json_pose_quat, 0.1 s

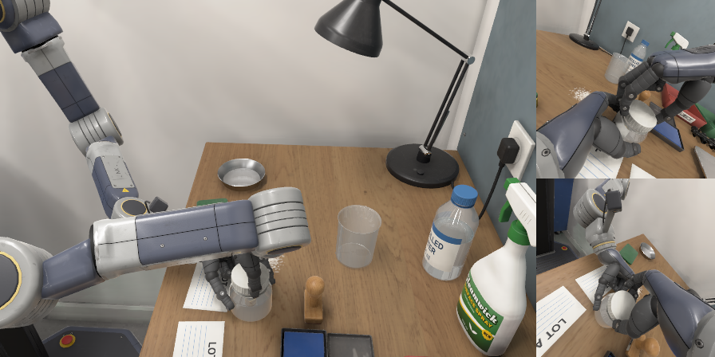R 552 -147 80, 0 -1 -100, -32 95 -1, 52, tips 14 12 124, 24 79 125, 6 80 125, -10 43 56, -22 41 51. L 549 -142 33, 58 -69 -42, -76 -64 0, 64, tips 15 -7 125, 24 -87 126, 7 -85 125, -10 -42 56, -22 -41 51. Camera 613 -655 654, -5 80 -60, 100 6 0
{"right": {"position": [0.552, -0.147, 0.080], "rotation": [0.000, 0.160, -0.987, 0.004], "gripper": 0.052, "thumb": [0.014, 0.012, 0.124], "index": [0.024, 0.079, 0.125], "middle": [0.006, 0.080, 0.125], "ring": [-0.010, 0.043, 0.056], "little": [-0.022, 0.041, 0.051]}, "left": {"position": [0.549, -0.142, 0.033], "rotation": [0.227, 0.765, -0.355, 0.486], "gripper": 0.064, "thumb": [0.015, -0.007, 0.125], "index": [0.024, -0.087, 0.126], "middle": [0.007, -0.085, 0.125], "ring": [-0.010, -0.042, 0.056], "little": [-0.022, -0.041, 0.051]}}

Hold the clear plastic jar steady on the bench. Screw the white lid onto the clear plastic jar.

{"right": {"position": [0.551, -0.148, 0.079], "rotation": [0.001, -0.040, -0.999, 0.003], "gripper": 0.037, "thumb": [0.018, 0.050, 0.114], "index": [0.022, 0.061, 0.122], "middle": [0.006, 0.059, 0.119], "ring": [-0.011, 0.043, 0.056], "little": [-0.021, 0.041, 0.052]}, "left": {"position": [0.549, -0.143, 0.034], "rotation": [0.226, 0.765, -0.355, 0.487], "gripper": 0.049, "thumb": [0.017, -0.047, 0.118], "index": [0.022, -0.069, 0.125], "middle": [0.006, -0.062, 0.119], "ring": [-0.010, -0.043, 0.056], "little": [-0.021, -0.041, 0.052]}}
